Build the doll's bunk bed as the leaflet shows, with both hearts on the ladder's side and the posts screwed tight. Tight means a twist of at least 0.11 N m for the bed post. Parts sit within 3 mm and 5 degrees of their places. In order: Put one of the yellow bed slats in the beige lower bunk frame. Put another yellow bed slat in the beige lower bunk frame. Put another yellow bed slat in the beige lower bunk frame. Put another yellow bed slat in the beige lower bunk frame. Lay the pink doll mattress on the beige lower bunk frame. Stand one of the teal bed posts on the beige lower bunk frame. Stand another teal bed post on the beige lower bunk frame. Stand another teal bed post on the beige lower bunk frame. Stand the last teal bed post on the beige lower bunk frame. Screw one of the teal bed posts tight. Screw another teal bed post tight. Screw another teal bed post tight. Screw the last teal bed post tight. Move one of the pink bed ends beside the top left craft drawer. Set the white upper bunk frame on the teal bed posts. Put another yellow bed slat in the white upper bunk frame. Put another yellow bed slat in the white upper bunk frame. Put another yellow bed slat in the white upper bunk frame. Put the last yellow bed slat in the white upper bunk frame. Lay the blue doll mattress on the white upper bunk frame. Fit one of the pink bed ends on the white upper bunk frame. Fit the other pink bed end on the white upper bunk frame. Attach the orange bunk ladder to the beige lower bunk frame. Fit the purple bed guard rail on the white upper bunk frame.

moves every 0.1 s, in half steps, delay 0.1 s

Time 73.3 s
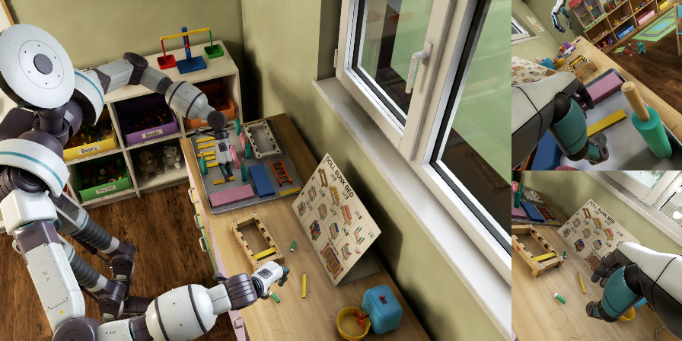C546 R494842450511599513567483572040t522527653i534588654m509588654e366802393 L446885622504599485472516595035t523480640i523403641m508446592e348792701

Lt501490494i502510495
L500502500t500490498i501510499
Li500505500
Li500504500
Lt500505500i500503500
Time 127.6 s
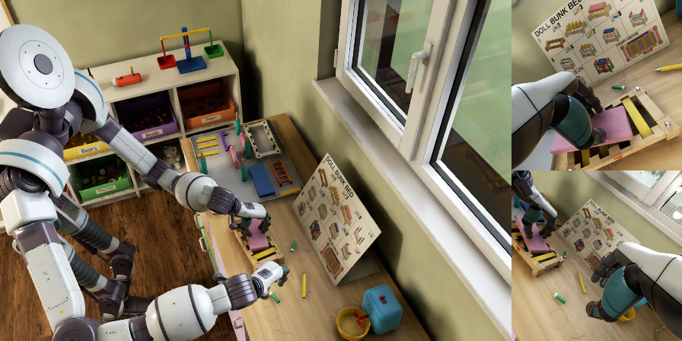C546 R494842450511599513567483572040t522527653i534588654m509588654e366802393 L481870532499600502411500455031t522467653i534416655m509416655e380853595

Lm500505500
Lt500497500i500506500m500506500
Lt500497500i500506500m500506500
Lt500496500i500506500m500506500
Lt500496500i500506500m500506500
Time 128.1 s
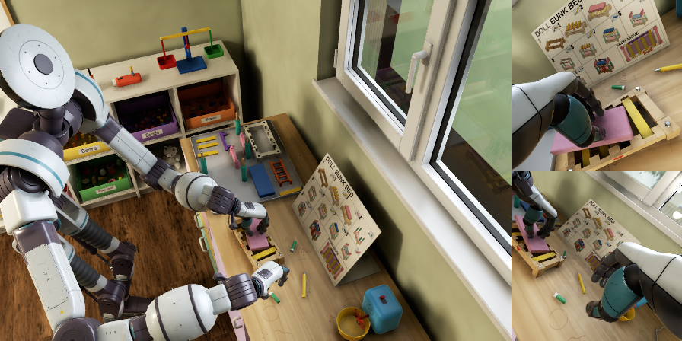C546 R494842450511599513567483572040t522527653i534588654m509588654e366802393 L481870532499600502410500455016t522462653i534425655m509425655e380853595

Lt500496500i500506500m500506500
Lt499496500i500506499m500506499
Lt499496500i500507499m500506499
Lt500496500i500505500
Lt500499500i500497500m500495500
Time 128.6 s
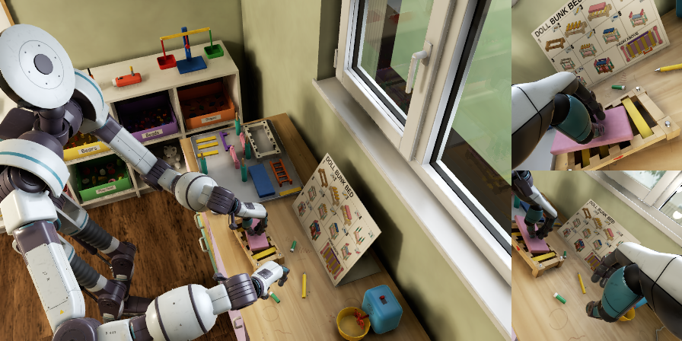C546 R494842450511599513567483572040t522527653i534588654m509588654e366802393 L481870532499600502410500455001t521456653i534434654m509434654e380853595

L500496500t500504500i500491500m500490500
L500488500t500508500i500487500m500487500
L501484504500502502500t500510500i500487500m500488500
L502484508501504506500t500511500i500488500m500489500
L503490514500508510500t500511500i500488500m500489500
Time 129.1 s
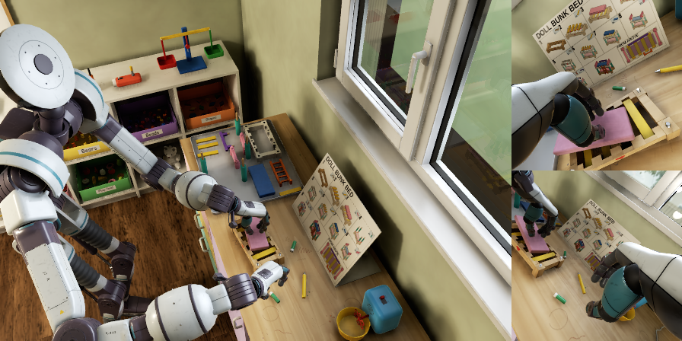C546 R494842450511599513567483572040t522527653i534588654m509588654e366802393 L481867532499600502410500456022t521463653i534421654m509420654e380853595

L504492517501512512500t500512500i500488500m500489500
L503498522502516516500t500512500i500489500m500489500
L502500524502516518500t500512500i500489500m500489500
L501502522502516516500t500512500i500489500m500489500e522484523
L502500518501514514500t500512500i500489500m500488500e526482531
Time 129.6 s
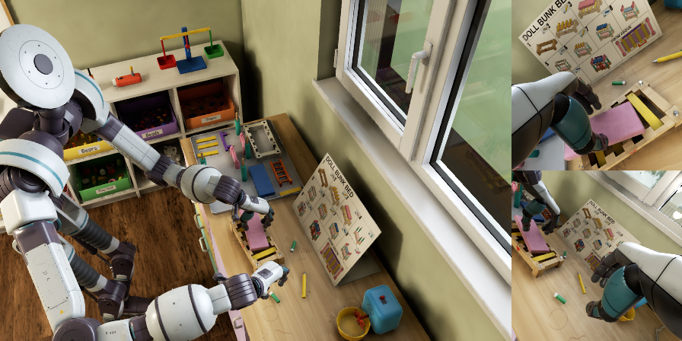C546 R494842450511599513567483572040t522527653i534588654m509588654e366802393 L481866537486599504406489467057t521481653i534403655m510403654e384850598

L503498514500510510500t500510500i500490500m499490500e526480531
L502500510500506508500e523484525
L501500506501504504500
hold
hold
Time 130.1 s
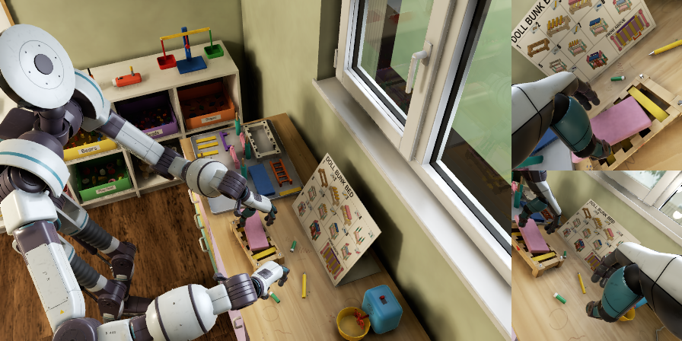C546 R494842450511599513567483572040t522527653i534588654m509588654e366803393 L481866540480598507405483473080t521492653i534392655m509392654e389846605

hold
hold
L500500500
hold
L500500498
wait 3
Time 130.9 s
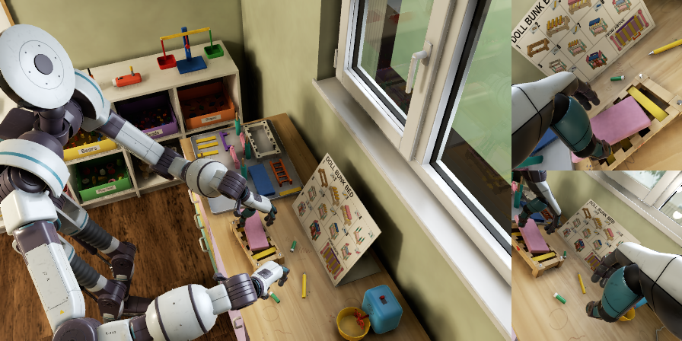C546 R494842450511599513567483572040t522527653i534588654m509588654e366802393 L481866540480598506405483473080t521492653i534392655m509392654e389847605

L498512500e506492517
L497524503500500502500e511488530
L495530505e505492528
L495526505e497500513
L496518501
L498512500
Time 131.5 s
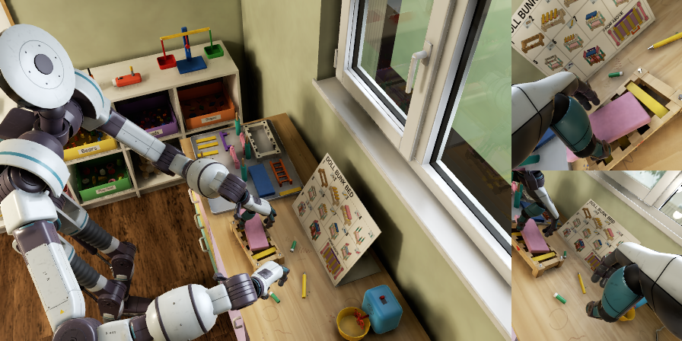C546 R494842450511599513567483572040t522527653i534588654m509588654e366802393 L480871541479598507405482473080t521492653i534392655m509392654e390845609

L498506500
hold
L500500500
hold
hold
Lt500495500i500504500m500503500
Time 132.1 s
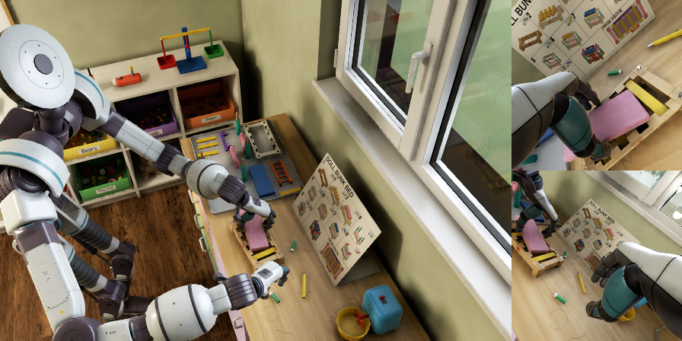C546 R494842450511599513567483572040t522527653i534588654m509588654e366802393 L479873541479598507405482473080t521492653i534392655m509392654e389846610

Lt500494500i500505500m500505500
Lt500494500i500505500
Lt501500500i500505500m500505500
Lt500501500i500505500m500505500
Lt500497500i500501500m500501500
Lt500487500i500503500m500502500
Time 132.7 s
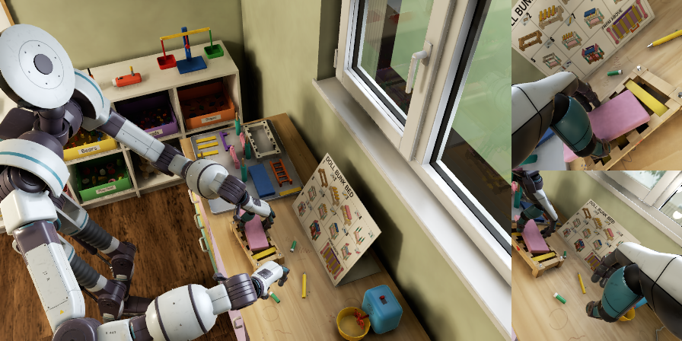C546 R494842450511599513567483572040t522527653i534588654m509588654e366802393 L479873541479598507405482473071t521490653i534398655m509398654e389846610

Lt501479499i499506500m500505500
L500494500500498500500t501479498i499508500m500508499
L500484498500498498500t501480498i499510499m500510498
L500478492499496494500i499511499
L501476485498492490500
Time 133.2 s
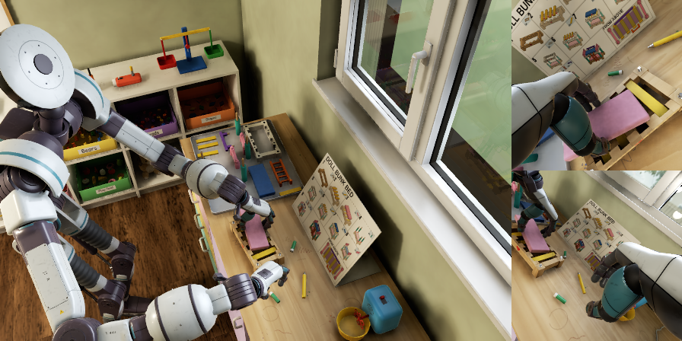C546 R494842450511599513567483572040t522527653i534588654m509588654e366802393 L479872540480598506406482472068t521486653i534397655m509397655e389846609

L501484479497486486500
L501492471496484483500
L499502469497484480500
L500508473497484480500
L499508480498488484500
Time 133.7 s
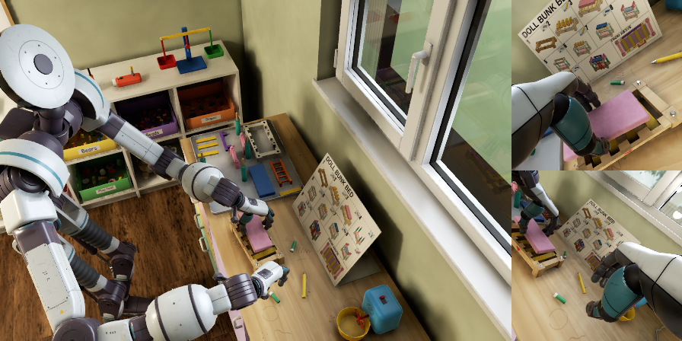C546 R494842450511599513567483572040t522527653i534588654m509588654e366802393 L480868535491600502408493463068t521486653i534398655m509398654e387848605

L501508485498492490500
L500506492499496494500
hold
hold
hold
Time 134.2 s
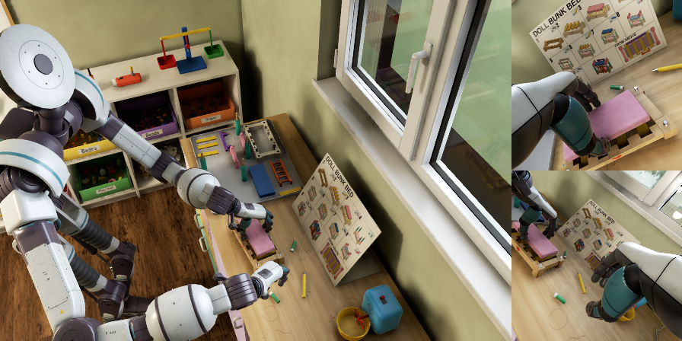C546 R494842450511599513567483572040t522527653i534588654m509588654e366802393 L481870531500600500410500457068t521486653i534398655m509398654e385850603

L500506500
L500512500500498502500
L498518500
L500518498
L500518498
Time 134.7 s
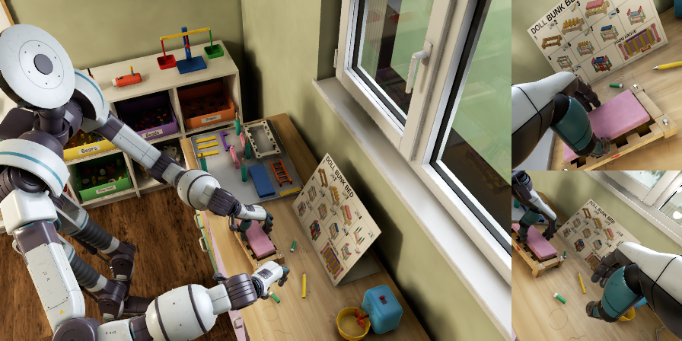C546 R494842450511599513567483572040t522527653i534588654m509588654e366802393 L480873531499600500410499456068t521486653i534398655m509398654e384850602

L500518500e499500506
L500514500
L500510502
L500504500
hold
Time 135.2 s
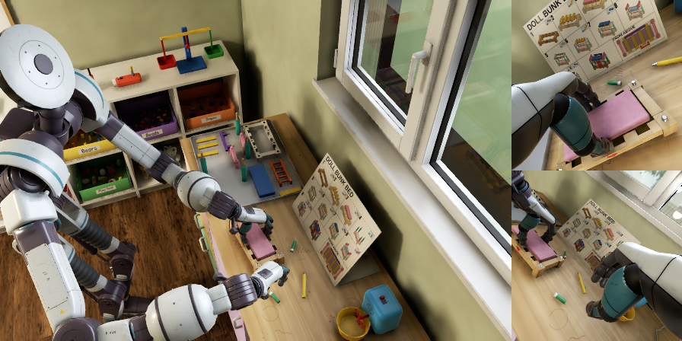C546 R494842450511599513567483572040t522527653i534588654m509588654e366802393 L480876531499600501410499456068t521486653i534398655m509398654e383850603

hold
Lt500490500i500505500m500505500
Lt500501500i500501500m500501500
Li500499500m500499500
hold
Lt501500500i500499500m500499500
Lt500501500i500499500m500499500
Lt500505500i500495500m500495500
Lt500509500i500491500m500492500
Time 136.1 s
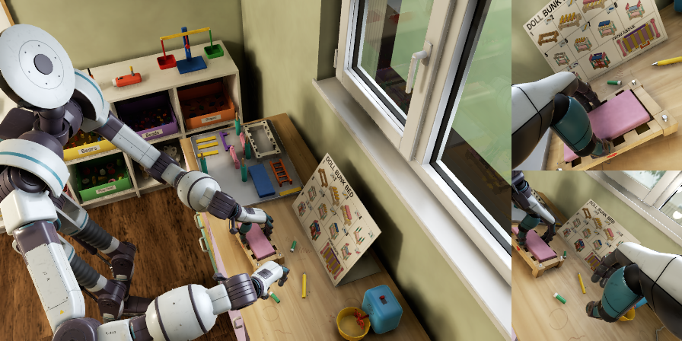C546 R494842450511599513567483572040t522527653i534588654m509588654e366802393 L480876531499600500410499456073t521489653i534396655m509395654e383850603

Lt500507500i500494500m500494500
Lt500503500
L500492502
L498476509t500499500
L498462525500502500500
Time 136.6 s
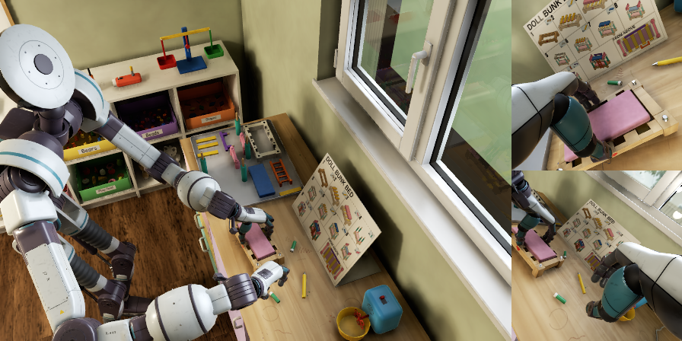C546 R494842450511599513567483572040t522527653i534588654m509588654e366802393 L480875532499600500410499456087t521496653i534389655m509389654e383850603

L495454548500504500500
L491454574500506500500
L488456595500508502500e487490583
L485460607500508502500e482488595
L484462613500508502500e477486600
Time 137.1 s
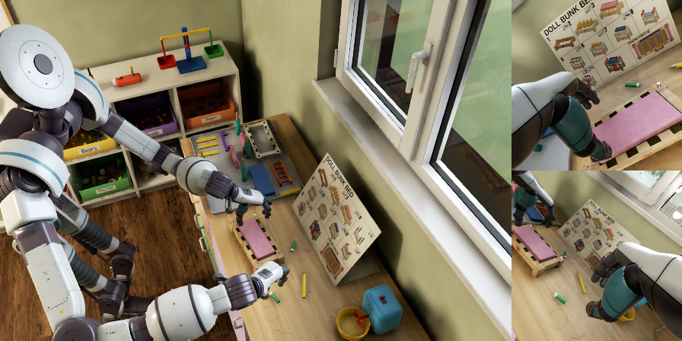C546 R494842450511599513567483572040t522527653i534588654m509588654e366802393 L478864548499600501408500460086t521495653i534389655m509389654e382849615

L482468613500508502500e470486598
L484470613500508502500e468480598
L484474613500508502500
L485478617500510502500
L483482617500510502500
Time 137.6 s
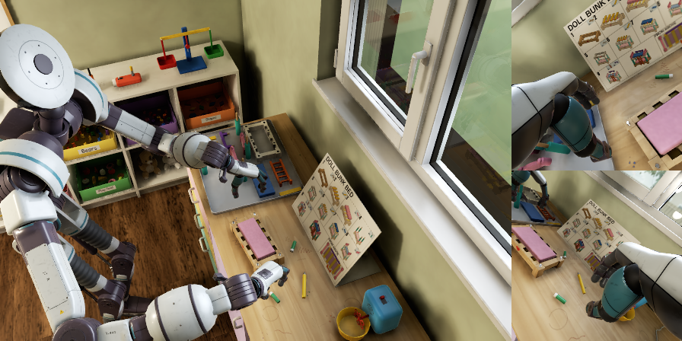C546 R494842450511599513567483572040t522527653i534588654m509588654e366802393 L474856576499600501406499467086t521495653i534389655m509389654e375845639

L483486617500508500500e448464599
L483492617500508500500
L484496619500508500500
L485498615500508502500
L485500607500508500500
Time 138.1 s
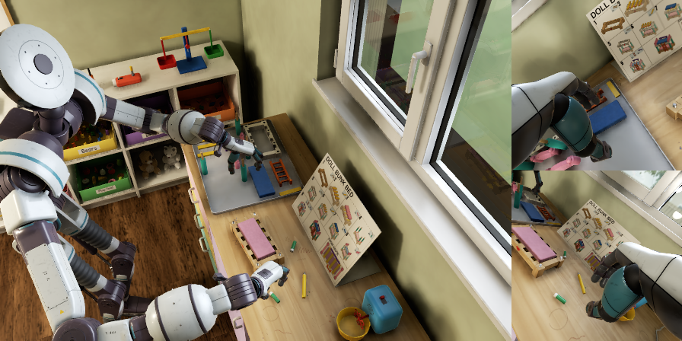C546 R494842450511599513567483572040t522527653i534588654m509588654e366802393 L470854605499600501403499475086t521495653i534389655m509389654e361836664

L488500587500506500500
L491502564500504500500e464466548
L496500536
L499500515
hold
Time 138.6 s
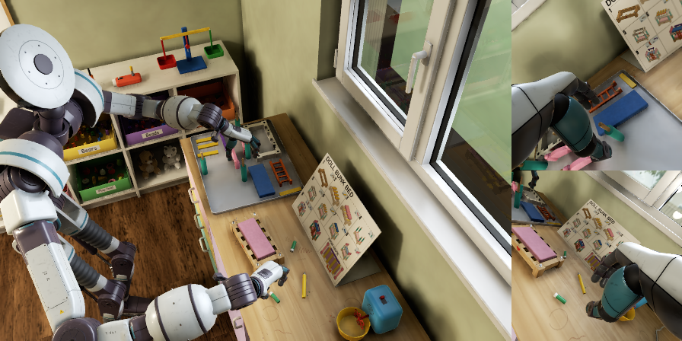C546 R494842450511599513567483572040t522527653i534588654m509588654e366803393 L467854622498600501402499479086t521495653i534389655m509389654e350827678

hold
hold
L500502500i500502500m500502500
Lt500496500i500505500m500505500
L500502500t500493500i500508500m500509500
L500502500t500490500i500510500m500510500
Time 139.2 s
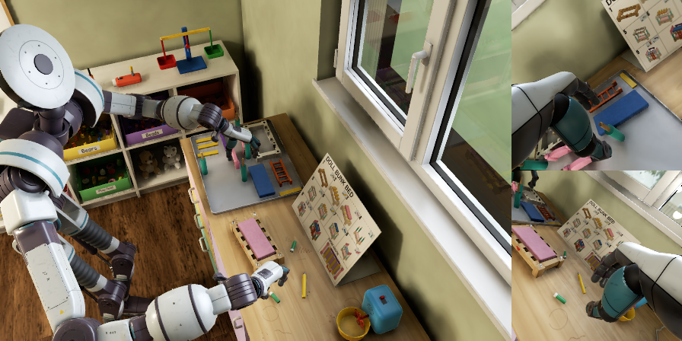C546 R494842450511599513567483572040t522527653i534588654m509588654e366802393 L467854622498600501402499479081t521494653i534392655m509392654e349827678

Lt500490500i500511500m500511500
Lt500490500i500511500m500511500
Lt500490500i500511500m500510500
Lt500491500i500505500m500505500
L500502500t500501500i500501500m500501500
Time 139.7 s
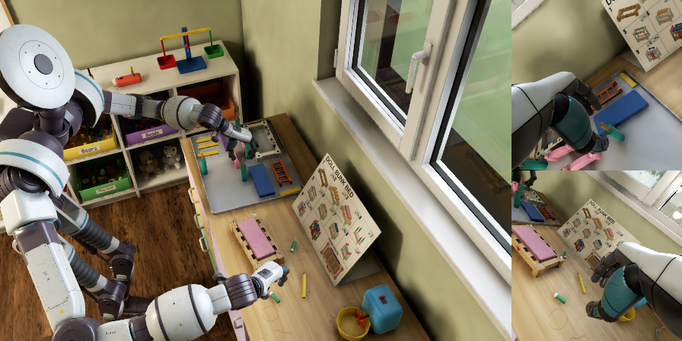C546 R494842450511599513567483572040t522527653i534588654m509588654e366802393 L467854622498600501402499479050t521479654i534409655m509408654e349827678

Lt500495499i500504499m500504499
Lt500499500i500502500m500502500
Lt500499500i500501500m501500500
Lt500493499i500503500m500503500
L500504500t500498500i500499500m500499500
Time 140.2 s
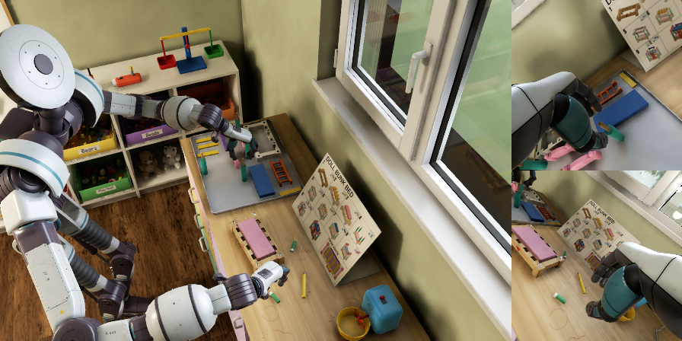C546 R494842450511599513567483572040t522527653i534588654m509588654e366802393 L467854622498600501402499479044t521476653i534411654m509411654e349827678

L500518500500502500500t500496500i500501500m500502500
L498534500t500502500i500498500m500498500
L498552500t500501500
L498564500
L498564499498500499500
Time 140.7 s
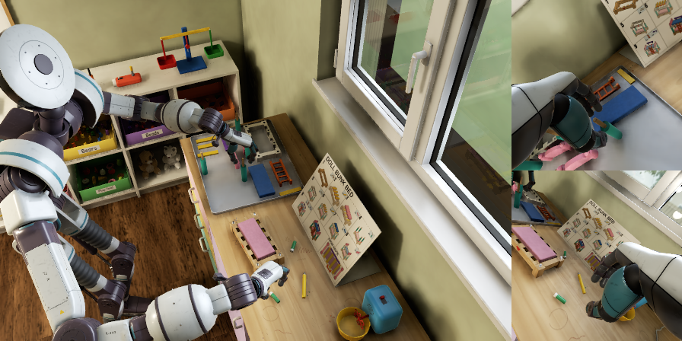C546 R494842450511599513567483572040t522527653i534588654m509588654e366802393 L467862622498600501402498480042t521473653i534411654m509411654e347829677

L498554499
L500536498
L500522500
hold
L500504500
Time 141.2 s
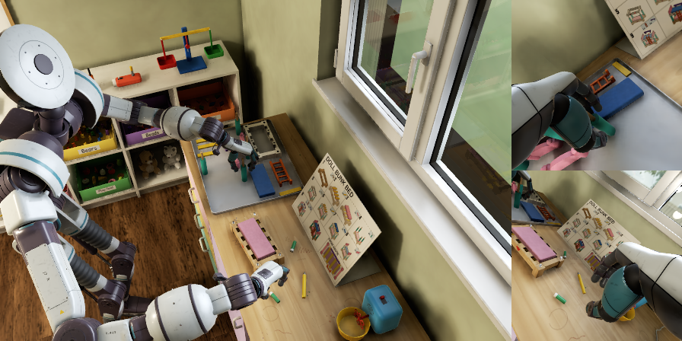C546 R494842450511599513567483572040t522527653i534588654m509588654e366802393 L467872622499600500402499480042t521473653i534411654m509410654e343832675

L500500500
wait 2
Lt500497500i500503500m500503500
Lt500495500i500504500m500504500
Li500504500m500504500
Lt500496500i500504500m500504500
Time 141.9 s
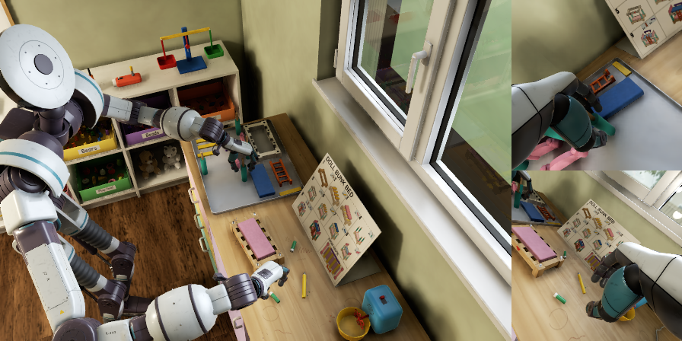C546 R494842450511599513567483572040t522527653i534588654m509588654e366802393 L467872622499600500402499480037t521471653i534413654m509413654e343832675

Lt500497500i500504500m500504500
Lt500497500i500504500m500504500
Lt500497500i500504500m500504500
Lt500496500i500504500m500504500
Li500504500m500504500
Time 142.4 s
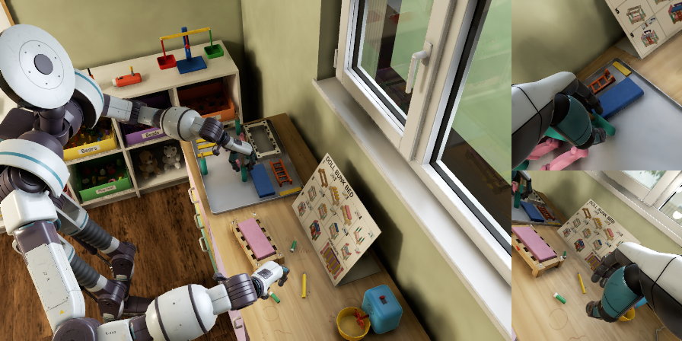C546 R494842450511599513567483572040t522527653i534588654m509588654e366802393 L467872622499600500402499480026t522466653i534419654m509419654e343832675

Lt500496500i500504500m500504500
Lt500496500i500504500m500504500
Lt500496500i500505500m500504500
Lt499500500i500501500m500499500
Lt500495498i499502499m500501499
